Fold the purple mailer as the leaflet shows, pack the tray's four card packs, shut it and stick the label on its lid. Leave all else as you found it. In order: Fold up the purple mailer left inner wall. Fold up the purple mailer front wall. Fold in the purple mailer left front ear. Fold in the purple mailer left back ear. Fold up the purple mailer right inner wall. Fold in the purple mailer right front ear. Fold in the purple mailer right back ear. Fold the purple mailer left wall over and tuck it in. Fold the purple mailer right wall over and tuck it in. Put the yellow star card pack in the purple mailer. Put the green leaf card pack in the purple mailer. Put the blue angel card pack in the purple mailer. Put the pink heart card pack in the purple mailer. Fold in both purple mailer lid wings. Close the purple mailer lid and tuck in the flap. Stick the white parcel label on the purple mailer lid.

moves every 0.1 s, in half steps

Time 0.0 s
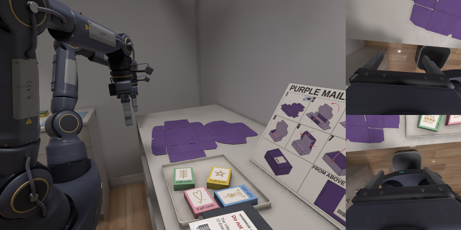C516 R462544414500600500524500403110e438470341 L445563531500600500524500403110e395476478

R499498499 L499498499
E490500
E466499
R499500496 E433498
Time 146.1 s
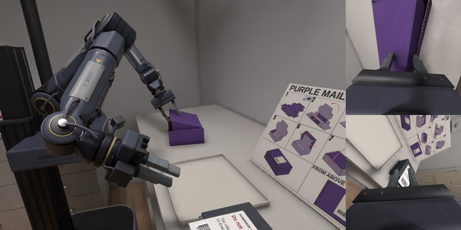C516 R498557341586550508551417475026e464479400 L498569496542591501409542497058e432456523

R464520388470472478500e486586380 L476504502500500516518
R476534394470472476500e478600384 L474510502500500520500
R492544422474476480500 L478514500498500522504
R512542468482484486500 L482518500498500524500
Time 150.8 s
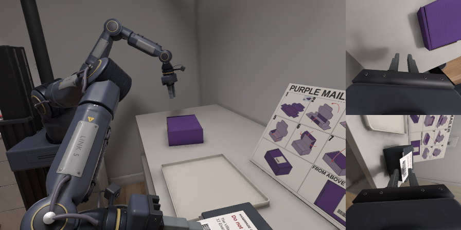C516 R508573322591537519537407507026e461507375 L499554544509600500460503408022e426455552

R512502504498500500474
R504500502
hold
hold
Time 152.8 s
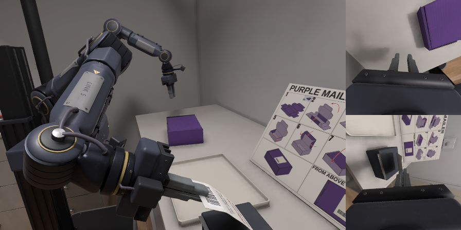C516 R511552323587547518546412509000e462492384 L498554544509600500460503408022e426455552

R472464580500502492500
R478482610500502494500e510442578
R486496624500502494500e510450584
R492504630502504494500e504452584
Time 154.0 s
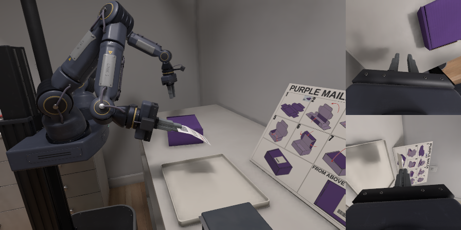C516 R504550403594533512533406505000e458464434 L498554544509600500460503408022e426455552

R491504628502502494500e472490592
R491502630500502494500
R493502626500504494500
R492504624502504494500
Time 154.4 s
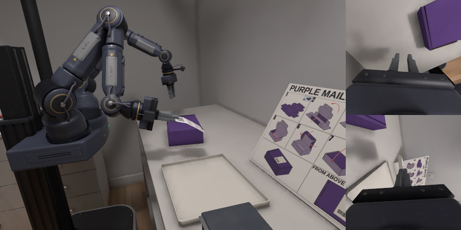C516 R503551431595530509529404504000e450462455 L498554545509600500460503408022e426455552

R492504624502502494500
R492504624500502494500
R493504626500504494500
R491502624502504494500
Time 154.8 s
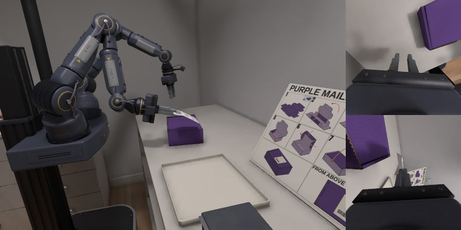C516 R502552459596525508525403503000e434463476 L498554545509600500460503408022e426455552

R490502622502504494500
R493506624500504494500
R492514614500504496500
R494526580502502496500
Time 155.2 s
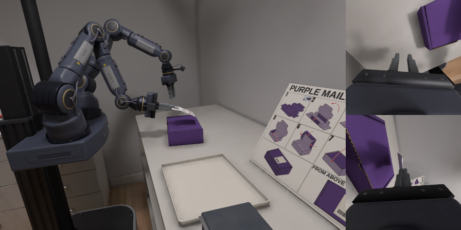C516 R500554485597522505522402501000e417468489 L498554545509600500460503408022e426455552

R496532534
R498522508
hold
hold
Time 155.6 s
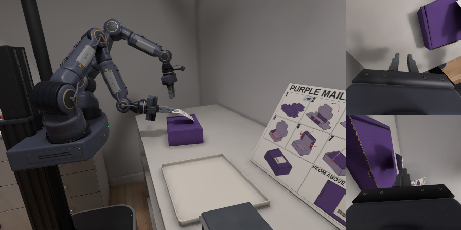C516 R500558488598521505521402501000e417473494 L498554545509600500460503408022e426455552

hold
R500498496500502500500
hold
Le502504508
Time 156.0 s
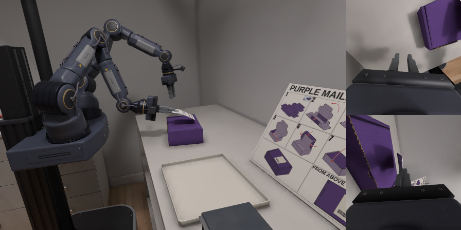C516 R500558487598521504521402501000e417473494 L498554545509600500460503408022e426455552

Le502506516
Le500508520
R500504498 L504500488500498500500e508512514
R502522496 L524504448500488502500e532518484
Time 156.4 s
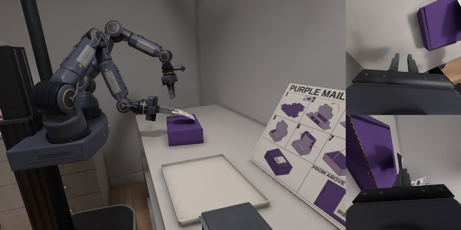C516 R500559487598521504521402501000e417473494 L499554543509600500462503407022e426457555

R504540492500498500500 L546510410500480504500
R502538492 L556512390500476504500
R494526496 L556512390500476504500
R490520498 L554512388498476504500
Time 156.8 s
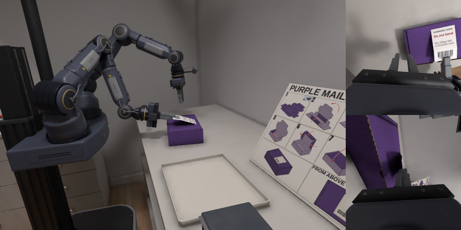C516 R500567487598521505521402501000e420480497 L512557520505600501479502402022e439463543

R490520498 L550514388498476504500
R494520498 L538522390498476504500
R494518498 L526534388498476504500e548560440
R496510500 L516554396498476504500e546568452
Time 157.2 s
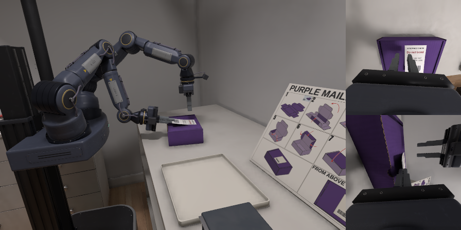C516 R499571486598521505521402501000e421485500 L519563496501600500497500400022e450475527

L508566422500480502500e536564460
L502556454500488500500e524546472
L500534486e510522488
L500522500
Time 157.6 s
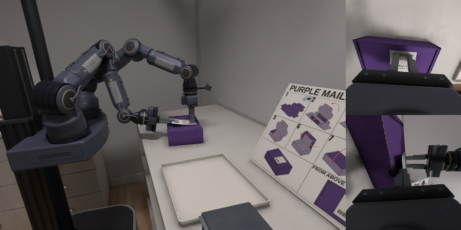C516 R499571487598521505521402501000e421485500 L520574487500600500505500400022e456485521

R498498498500500500514 L498516500
R498496498500500500512
R498494498
hold
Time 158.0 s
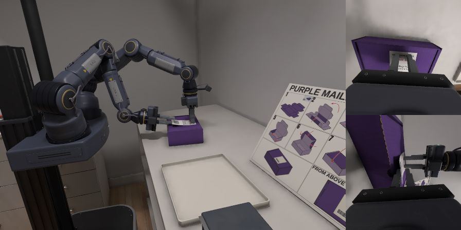C516 R499570487598521505521402501012e421485500 L520574487500600500505500400022e456485520

R494496498
R480494498 L498508500500500500500
R466494498
R456496496500500504500
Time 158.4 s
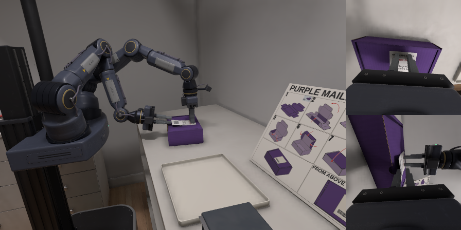C516 R495570486598521505521402501012e418484500 L520574487500600500505500400022e456485520

R450500496500500508500
R446512496500500512500
R450526496498500516500
R470542498498502520500
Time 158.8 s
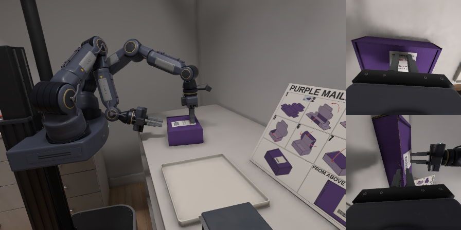C516 R484574486595531505531405502012e414480499 L520574487500600500505500400022e456485520

R496548500498500522500
R520534500500500516500
R530514500 L496508500
R520504500500500502500 L486508500
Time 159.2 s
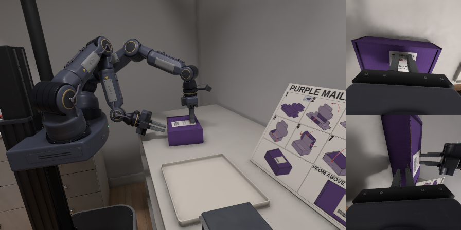C516 R488580486592540505540408502012e420481498 L520574487501600500505500400022e456485520

L472508498
L454510498
L442510496
L438510496
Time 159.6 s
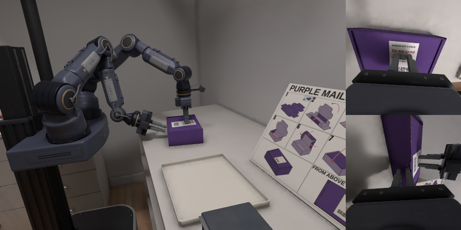C516 R488580486591540505540408502011e420481498 L512575487502600500505500400022e453479522

L438510496
L438510498
L444508498
L452508498
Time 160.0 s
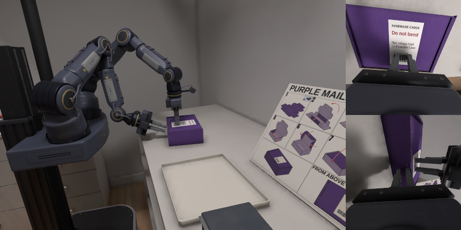C516 R488580486591540505540408502012e420481498 L501575486502600500505500400022e448472523

L464508498
L476508498
L486504500
L490486500
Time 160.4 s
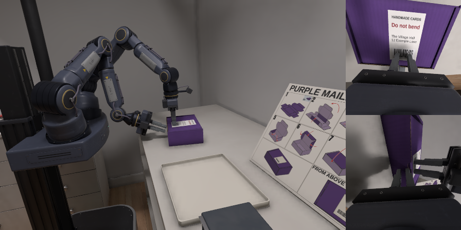C516 R488580486591540505540408502012e420481498 L498575486501600500505500400022e446470523

L494470500
L500472498
hold
L498498500
hold
